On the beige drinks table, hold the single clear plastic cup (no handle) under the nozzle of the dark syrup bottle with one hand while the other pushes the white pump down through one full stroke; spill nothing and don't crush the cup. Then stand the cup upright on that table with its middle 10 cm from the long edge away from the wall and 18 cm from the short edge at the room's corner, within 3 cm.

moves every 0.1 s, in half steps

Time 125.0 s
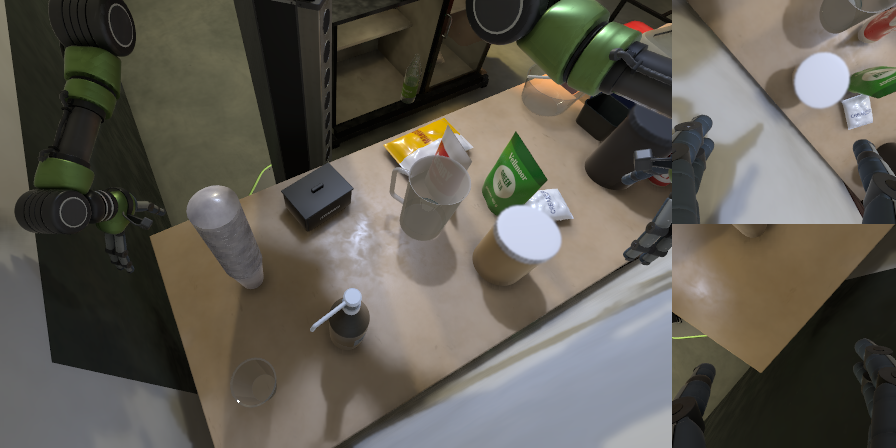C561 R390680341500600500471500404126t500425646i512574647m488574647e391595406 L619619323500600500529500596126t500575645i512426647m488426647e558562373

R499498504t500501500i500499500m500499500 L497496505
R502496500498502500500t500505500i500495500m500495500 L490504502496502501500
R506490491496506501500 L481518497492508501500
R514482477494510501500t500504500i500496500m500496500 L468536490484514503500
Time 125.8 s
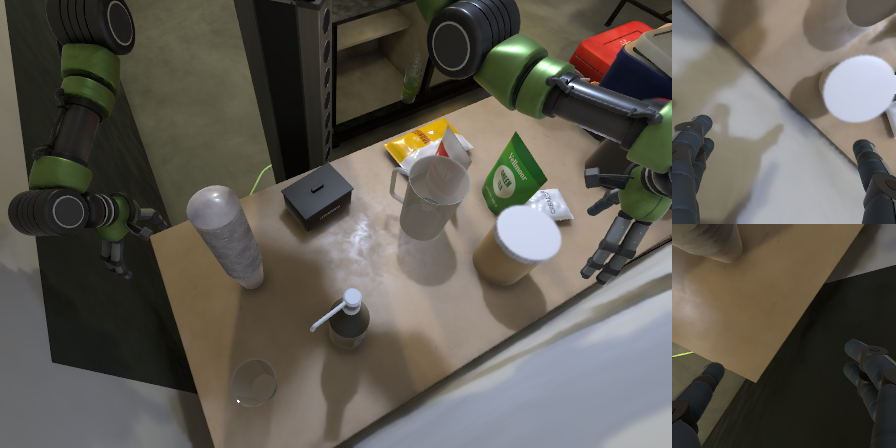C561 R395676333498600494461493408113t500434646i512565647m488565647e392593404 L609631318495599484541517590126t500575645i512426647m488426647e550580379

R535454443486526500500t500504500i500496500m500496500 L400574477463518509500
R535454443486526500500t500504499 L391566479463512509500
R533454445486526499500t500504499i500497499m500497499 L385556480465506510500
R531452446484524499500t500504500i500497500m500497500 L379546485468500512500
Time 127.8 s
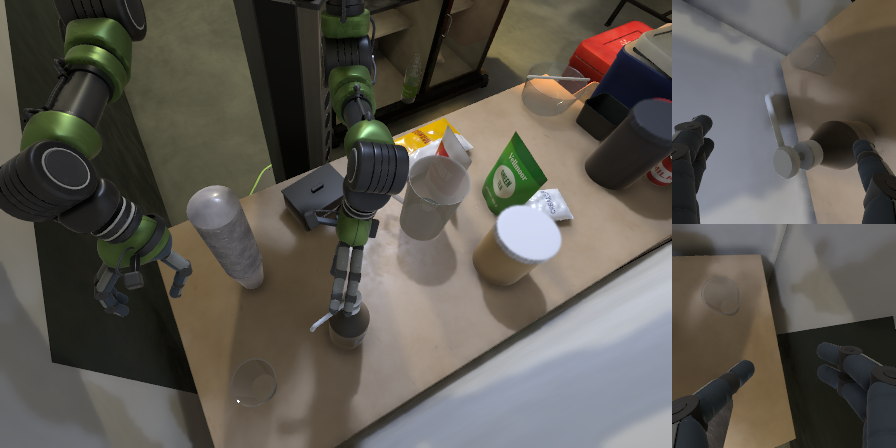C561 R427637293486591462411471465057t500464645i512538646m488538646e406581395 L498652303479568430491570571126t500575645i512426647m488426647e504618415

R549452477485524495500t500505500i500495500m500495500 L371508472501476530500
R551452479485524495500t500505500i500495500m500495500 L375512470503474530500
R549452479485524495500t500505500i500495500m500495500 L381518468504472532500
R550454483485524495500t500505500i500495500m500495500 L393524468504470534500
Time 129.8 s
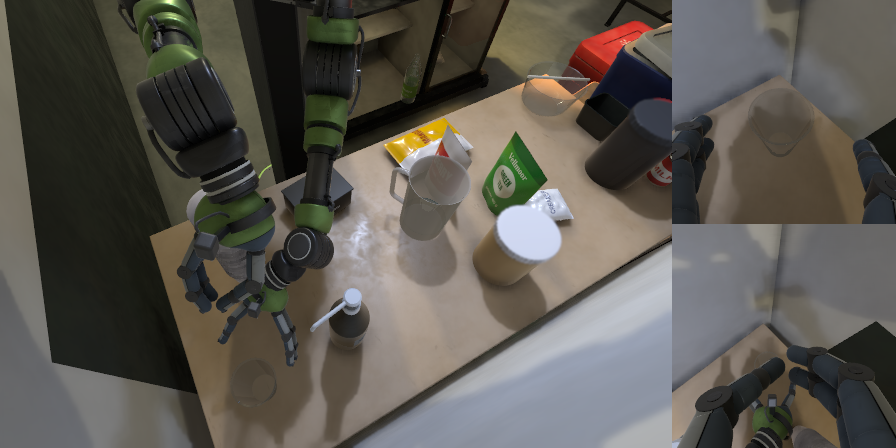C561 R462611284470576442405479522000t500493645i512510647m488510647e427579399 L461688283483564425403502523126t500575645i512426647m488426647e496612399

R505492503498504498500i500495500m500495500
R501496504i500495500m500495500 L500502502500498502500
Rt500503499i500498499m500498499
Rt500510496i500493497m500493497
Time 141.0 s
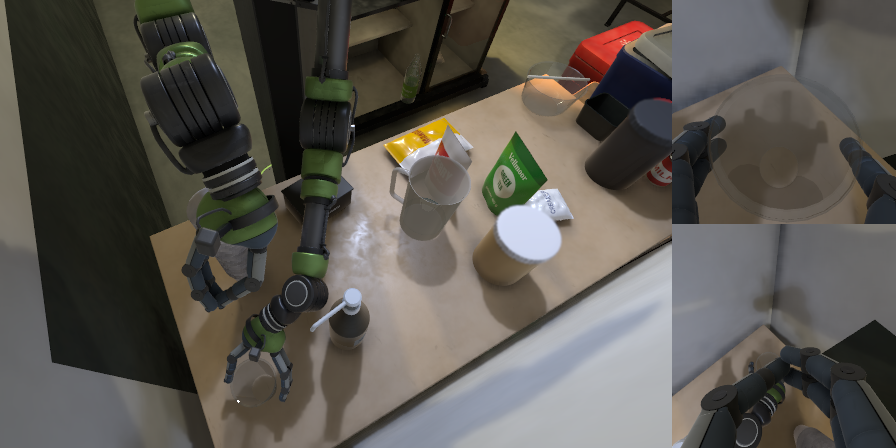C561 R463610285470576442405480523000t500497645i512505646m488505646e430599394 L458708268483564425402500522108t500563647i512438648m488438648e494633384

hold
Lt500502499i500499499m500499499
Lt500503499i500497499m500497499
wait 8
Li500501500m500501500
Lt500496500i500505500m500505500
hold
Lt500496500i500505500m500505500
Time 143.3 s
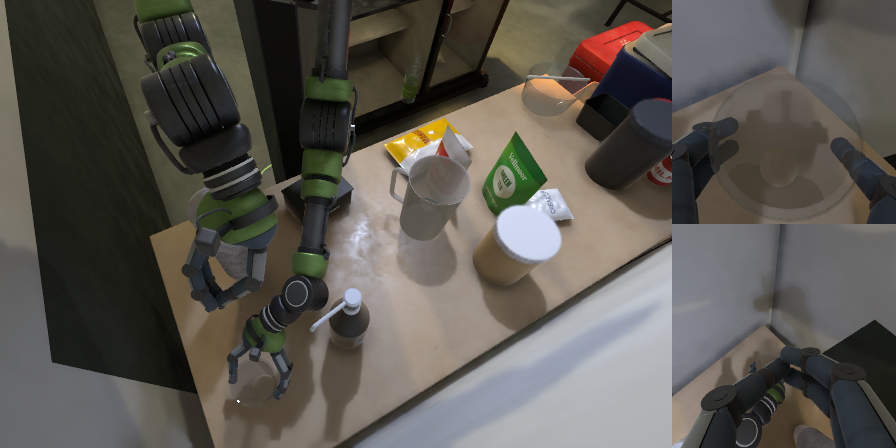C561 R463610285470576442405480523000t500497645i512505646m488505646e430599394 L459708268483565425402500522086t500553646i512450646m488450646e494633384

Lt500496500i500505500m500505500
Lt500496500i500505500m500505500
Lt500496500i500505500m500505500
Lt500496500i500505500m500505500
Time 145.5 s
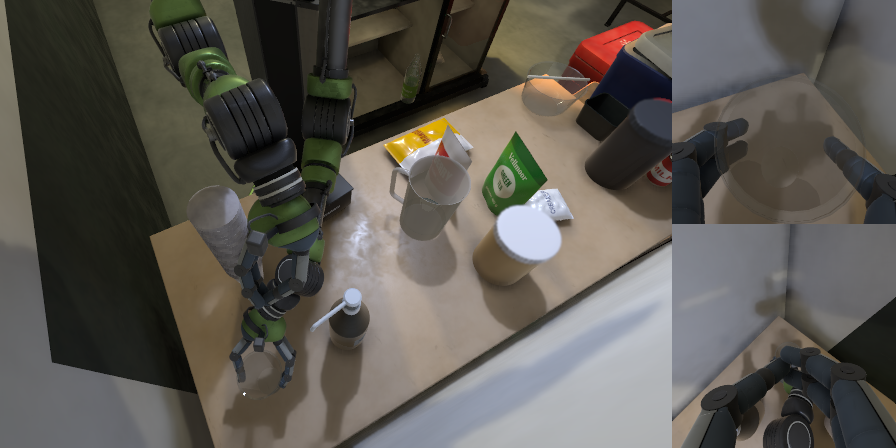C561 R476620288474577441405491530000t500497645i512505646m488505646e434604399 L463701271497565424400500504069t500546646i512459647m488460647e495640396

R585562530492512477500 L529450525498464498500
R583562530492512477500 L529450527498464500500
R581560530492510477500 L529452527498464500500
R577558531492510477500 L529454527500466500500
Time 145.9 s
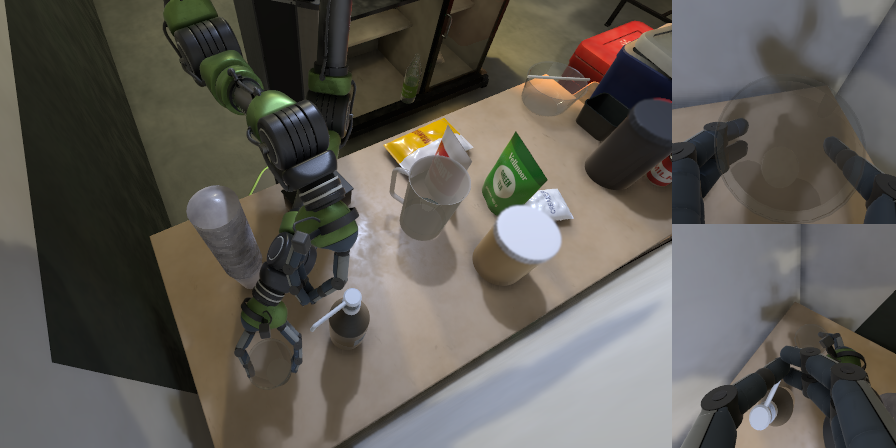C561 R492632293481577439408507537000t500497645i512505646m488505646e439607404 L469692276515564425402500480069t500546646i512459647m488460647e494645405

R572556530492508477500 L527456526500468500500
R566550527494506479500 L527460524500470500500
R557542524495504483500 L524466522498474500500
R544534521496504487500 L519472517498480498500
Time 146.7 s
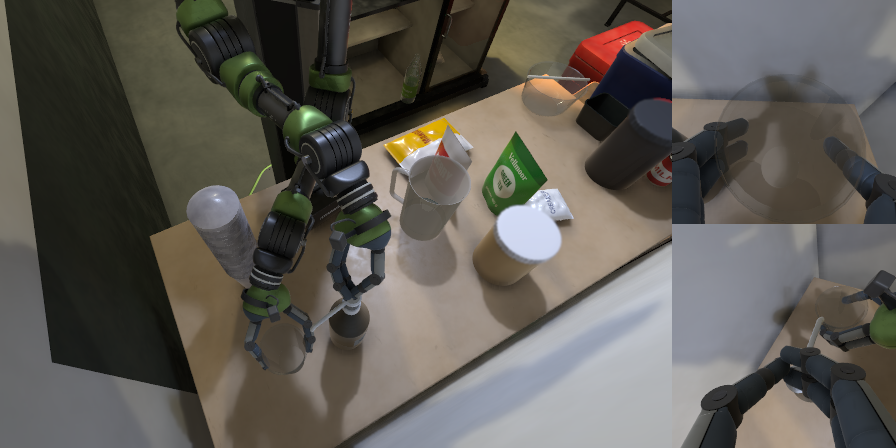C561 R507644299490577436412523541000t500497645i512505646m488505646e444610410 L476684281532564430409500459069t500546646i512459647m488460647e494647411

hold
hold
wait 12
L508492509500494500500
L519486513500486500500
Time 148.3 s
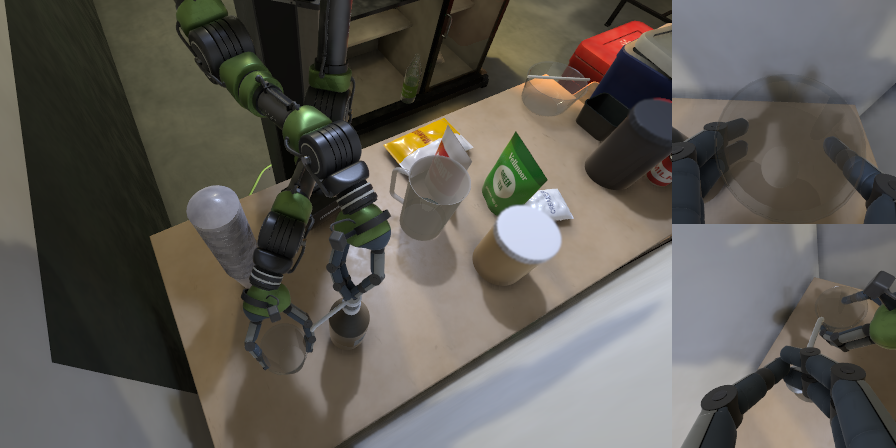C561 R507644299491577436412523541000t500497645i512505646m488505646e444610410 L477684281533564431409500458069t500545646i512459647m488460647e494647412

R499498504 L532480519500476500500
R499500504 L538476520500470500500
R499510504 L536478518499468504500
R498522502 L527484514497472507500
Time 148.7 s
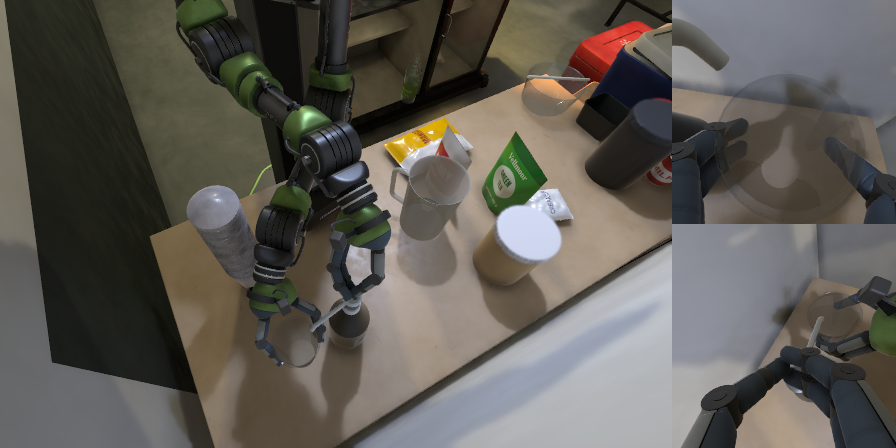C561 R507644299491577436412523541000t500497645i512505646m488505646e444610410 L483680284543565437417500444069t500545646i512459647m488460647e495647413

R498532502 L518490509495478509500
R498534502 L509492505495484509500
R498530502
R499524504
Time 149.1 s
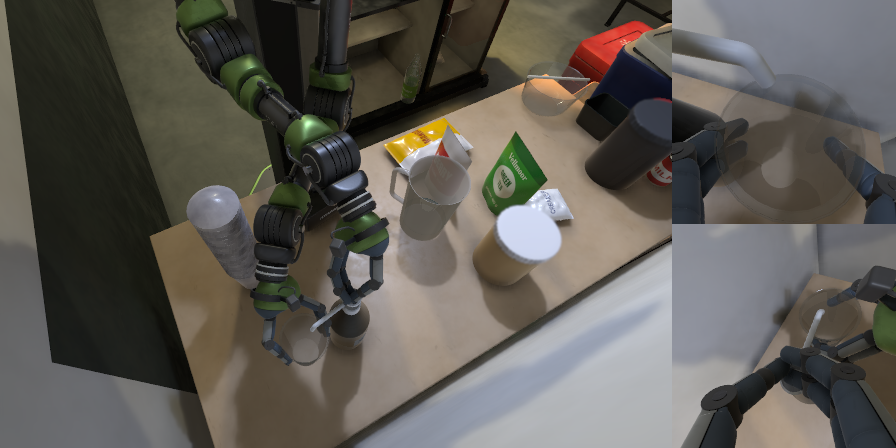C561 R508650299490577436412523541000t500497645i512505646m488505646e444610410 L486679285546566440424494435069t500545646i512459647m488460647e494648414

R497518505
R497518505
R497524505
R497528505
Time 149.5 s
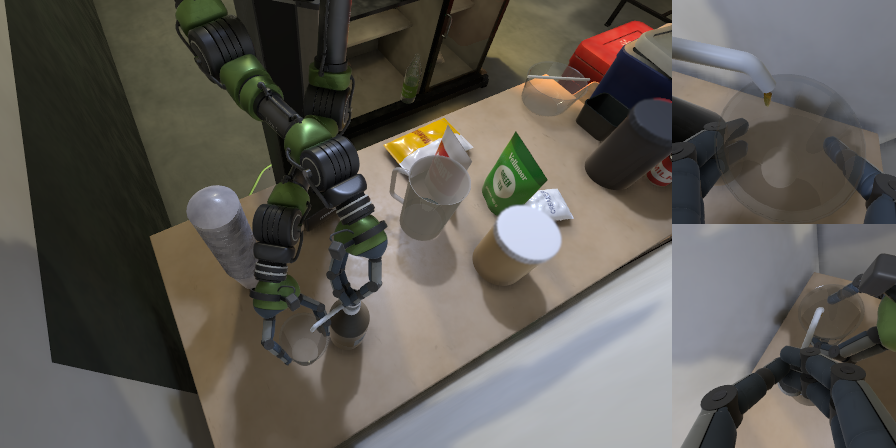C561 R507652299491576436412523541000t500497645i512505646m488504645e444610410 L485679285546565440424494435069t500545646i512459647m488460647e494647413

R495528507
R495530507
R495532507
R495534507m500502501
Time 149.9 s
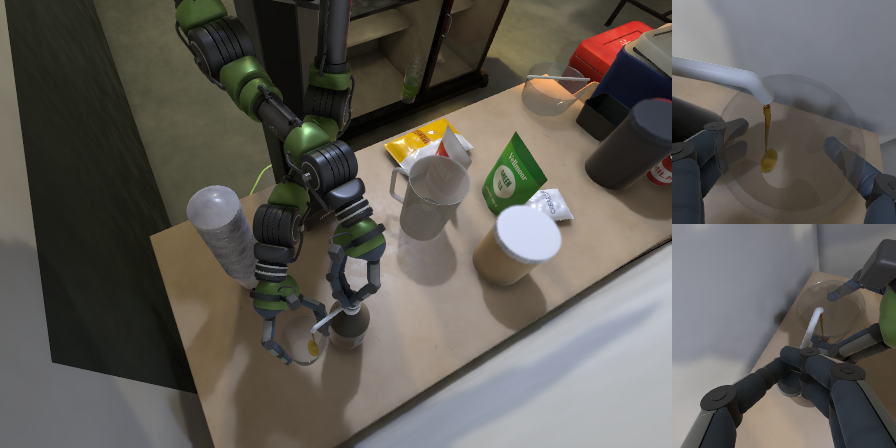C561 R507654299491576436412524541000t500496645i512505646m488503644e443610410 L485679285546565440424494435069t500545646i512459647m488460647e494647413

R495534507t500501499
R495536507m500503502
R495536507m500504502
R495540507
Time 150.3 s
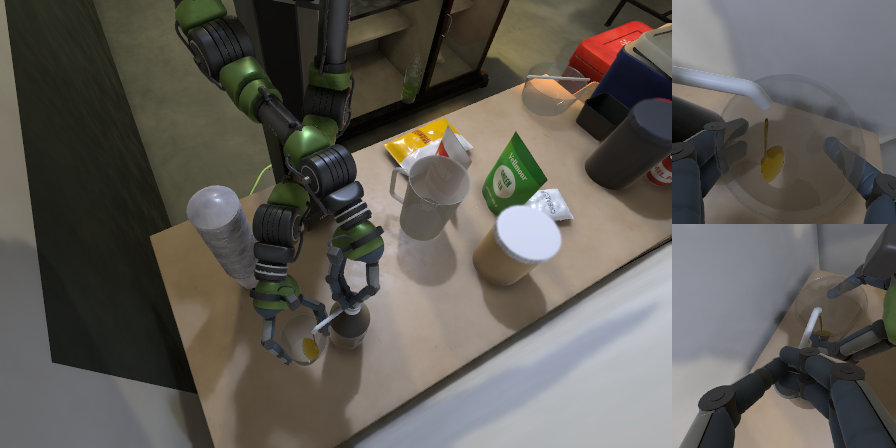C561 R507657299491576435412524540000t500495645i512505646m488500642e443610410 L485679285546565440424494435069t500545646i512459647m488460647e494647413

R495544507t500502499
R497548507t500502499m500507504
R495548507t500502499m500508505
Rt500502499
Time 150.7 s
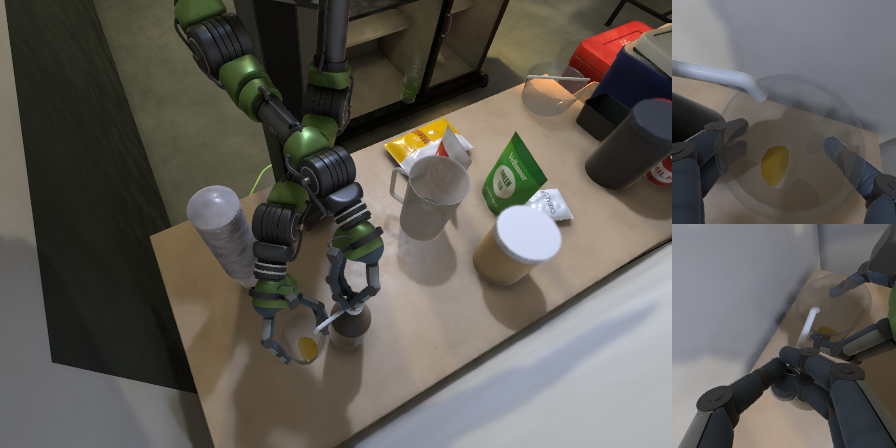C561 R507658299492575435412525540000t500494645i512504646m488497639e444609409 L485679285546565440424494435069t500545646i512459647m488460647e494647413

Rt500502499 L502502498500500502500
Rm500511506
hold
Rm500512507
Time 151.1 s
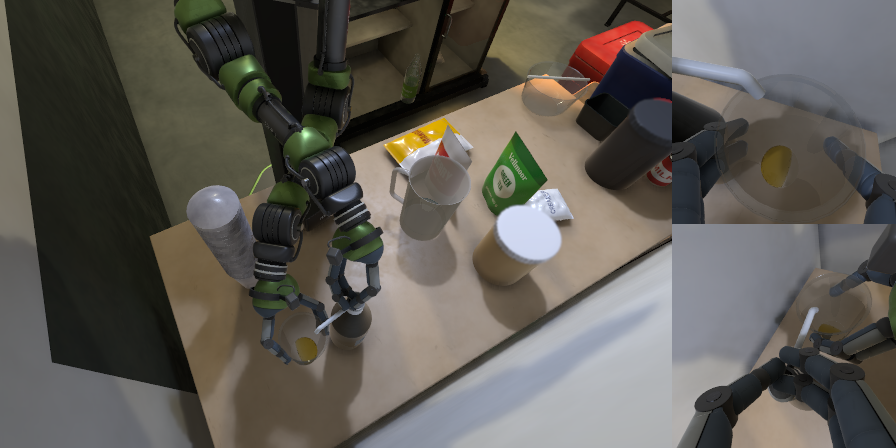C561 R507658299492576435412525540000t500493645i512504646m488495638e444609409 L485679285546566440424493435069t500545646i512459647m488460647e494647413

R495544509t500502499
L504502499
Rm500513508 L506504497
hold
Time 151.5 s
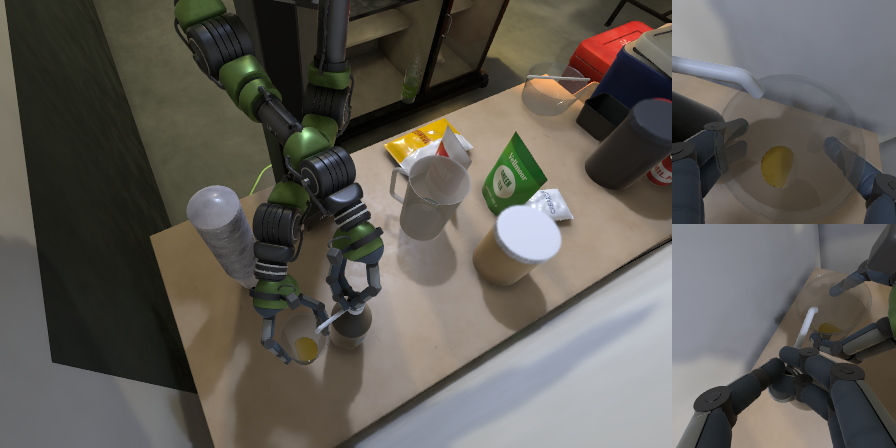C561 R507658299492576435412525540000t500492645i512504646m488495638e444609409 L485679285546566440424493435069t500545646i512459647m488460647e494647413

L505504495
Rt500502500m500514508
hold
Rt500501500
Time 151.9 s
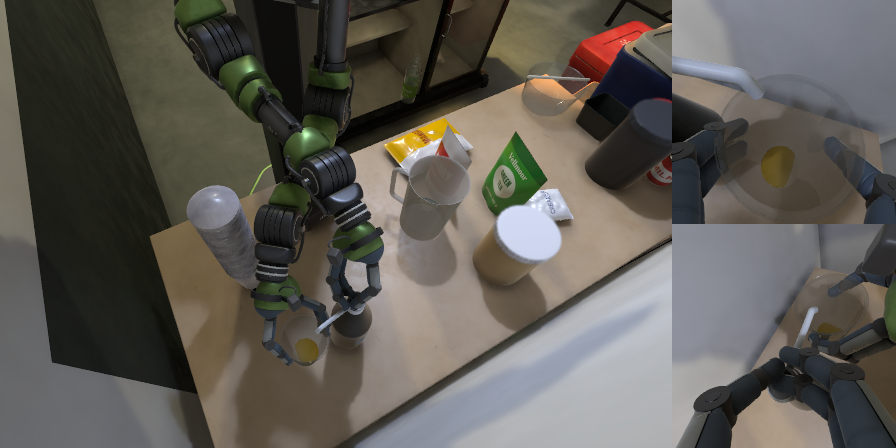C561 R507658299492576435412525540000t500492645i512504646m488495638e444609409 L486679285546566440424494435069t500545646i512459647m488460647e495647413

hold
hold
Rm500515508
hold
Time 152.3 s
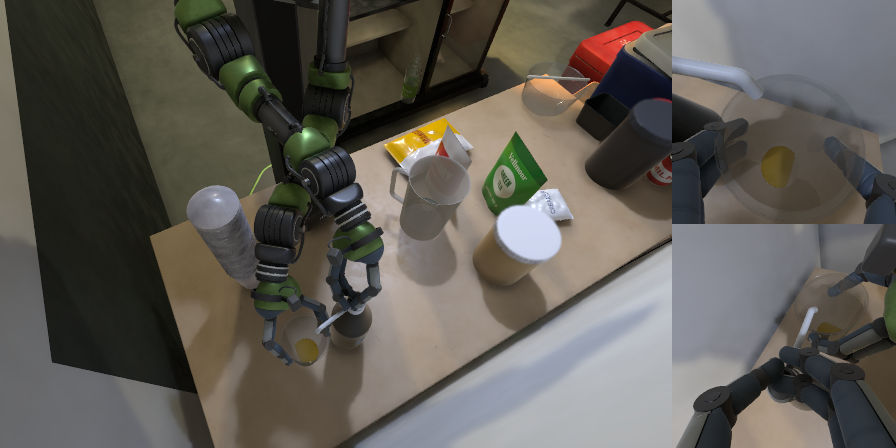C561 R507658299492576435412525540000t500492645i512504646m488495637e444609409 L486679285546566440424493435069t500545646i512459647m488460647e495647413

hold
R495522507
R495502507
R499474504
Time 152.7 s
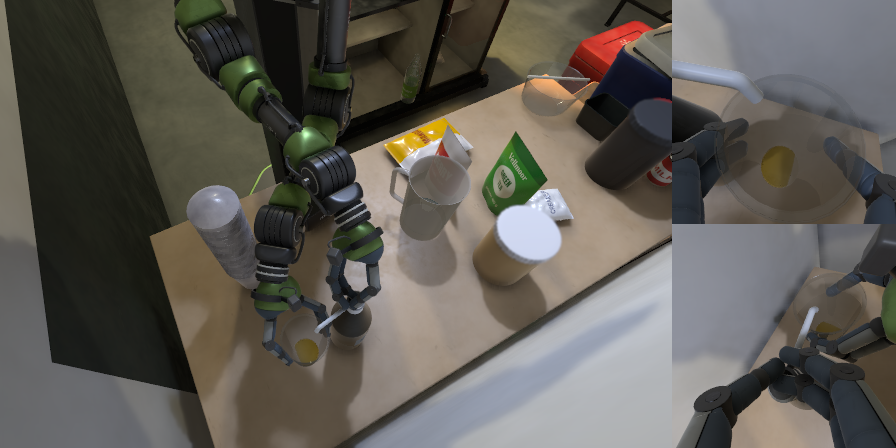C561 R507658299492576436412524541000t500493645i512504646m488497638e444610409 L486680284546566440424493435069t500545646i512459647m488460647e495647413

R501448504
R503430506t500499500
R501424506 L497498507
R496436503t500501500m500505503 L491498516500506500500
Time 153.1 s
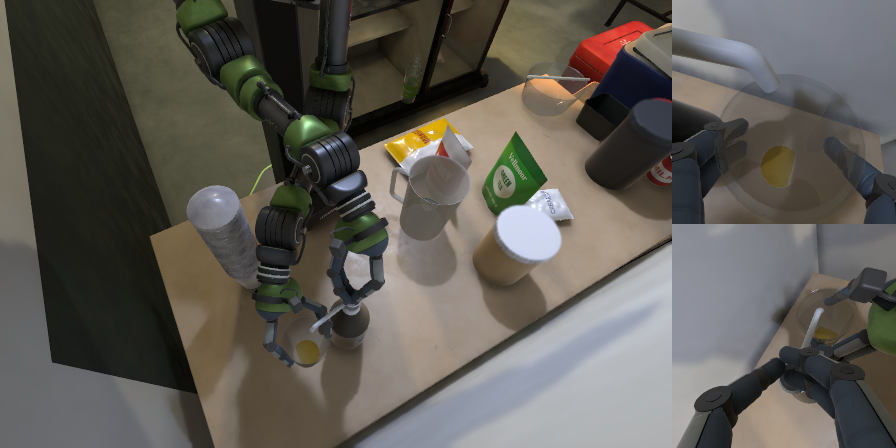C561 R507648299491577437412523541000t500493645i512504646m488508645e444610410 L486680284545566440424493435069t500545646i512459647m488460647e495648413

R490458502498502500500t500509496i500494497m500495498 L482500526502514502500
R484478501500502502500t500517491i500488494m500487494 L475502541502522502500
R480484500501504504500t500519489i500486493m500484493 L473502554503530504500
R473482497501504504500t500511494i500491495m500491496 L475500576503536504500
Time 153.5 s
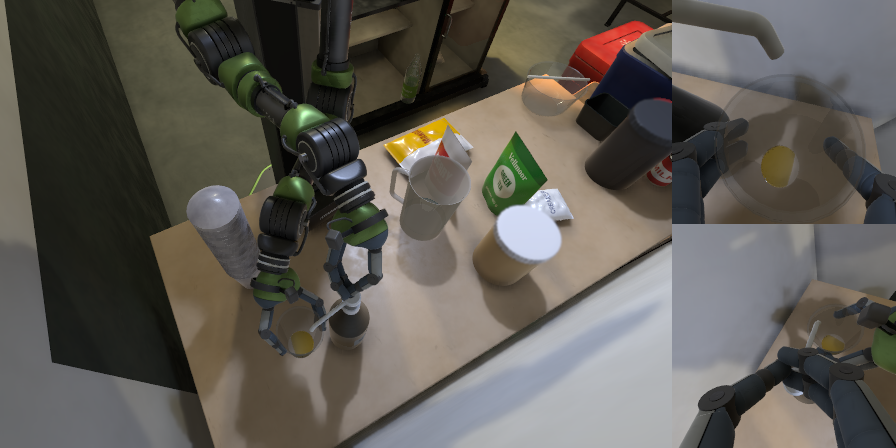C561 R505642298489577437412522542000t500498642i512503645m488504643e443610410 L482680290538567436417494444069t500545646i512459647m488460647e496649419

R471480497499504506500t500503499i500497498m500498500 L480496593503540504500
R467476496499504506500t500497502i500502501m500503502 L491492609502538502500
R467474498499504506500t500496502i500502501m500503502 L503490617500534498500
R465476498499504506500 L514490622497528496500
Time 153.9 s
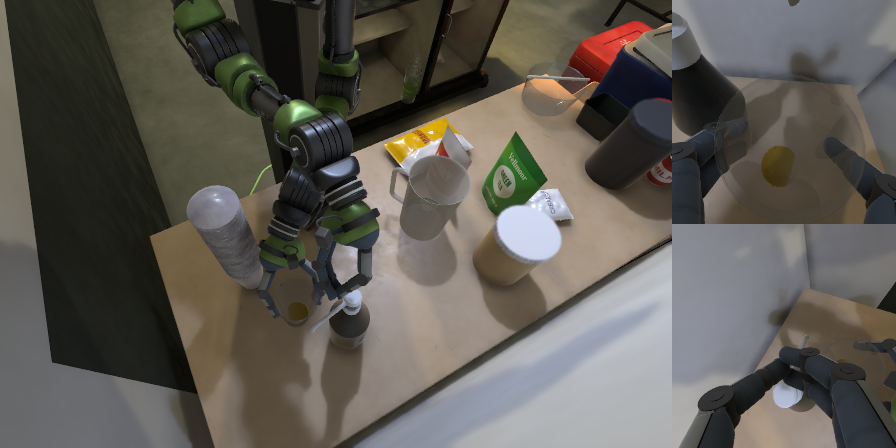C561 R500639297485576437412519544000t500496644i512505646m488506645e442611409 L480679307522568430407493464069t500545646i512459647m488460647e500651436

R467478498499504506500 L520490624497522492500
R467478496t500499500 L520492624497516492500
R467478496501504504500t500503499i500498499m500497499 L516494623496512491500
R465476496501504506500t500511494i500491496m500491496 L504498623496510491500
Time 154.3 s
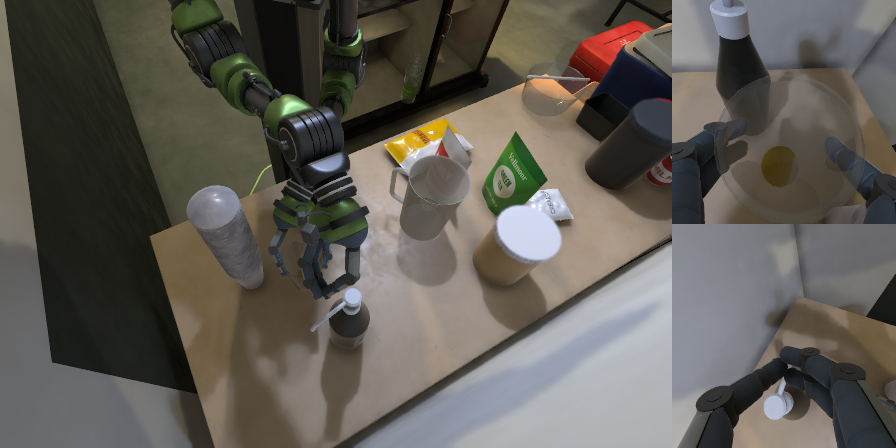C561 R495635296481575437413517546000t500495644i512505646m488506646e440612409 L484678328517566427403496475069t500545646i512459647m488460647e504650458

R465476498499506506500t500518489i500485492m500485492 L490500624497510492500
R465476498499504506500t500512493i500490495m500490495 L471504621499510494500
R465476498499504506500t500504499i500496499m500497499 L456508616499512494500
R463476496499504506500t500497502i500502501m500502501 L440512606499516496500
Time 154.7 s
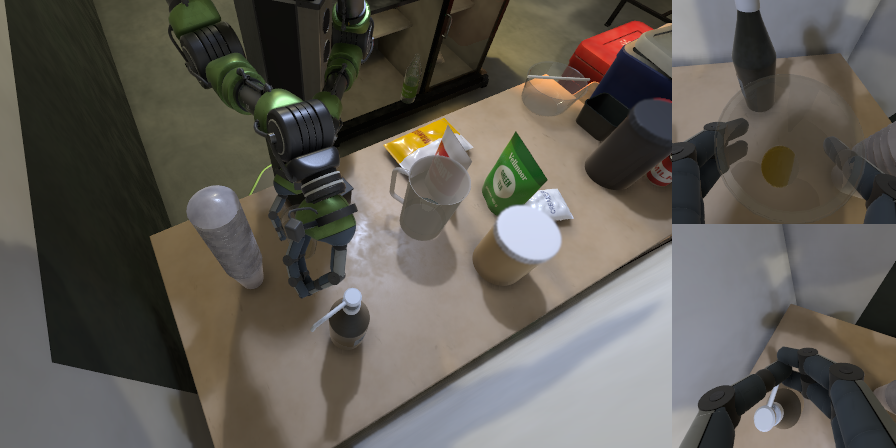C561 R489631296477575438413514548000t500498642i512503645m488504644e439612408 L480679348515564425402500481069t500545646i512459647m488460647e511643477

R463474496499504506500t500496502i500502501m500503501 L428516598498518498500
R463476496501506506500i500502500m500502501 L416520586498520500500
R463474496501506506500 L406524576500522502500
R465474496 L397528563501524504500
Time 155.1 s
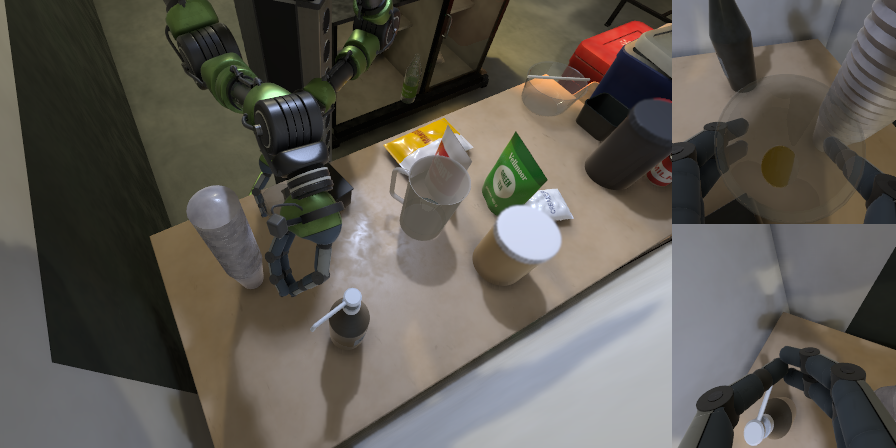C561 R483627294473574438414510551000t500495644i512505646m488506646e437612407 L466682363507564423400501492069t500545646i512459647m488460647e528639479

R465476496499504506500m500499500 L391532552501524504500
R465476498499504506500t500507497i500494498m500493498 L387536538500522502500
R463476498499504506500t500515492i500488494m500487494 L385542529500520502500
R465476500499504504500t500518490i500485493m500485493 L385544518500516502500
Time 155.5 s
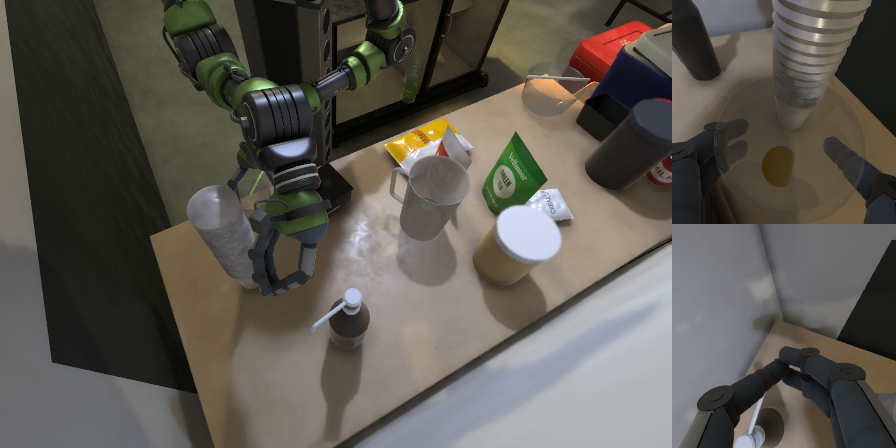C561 R477623293469573439415507552000t500497643i512504645m488504645e436612406 L448688370496564423400500505069t500545646i512459647m488460647e534642466

R465476500499504504500t500511494i500491496m500491496 L386548510500514502500
R467478500501504504500t500503499i500496499m500497499 L389550502500512500500
R469478499501504506500t500497502i500502501m500502501 L394552497500510500500
R473480499t500496502i500502501m500503501 L406550494
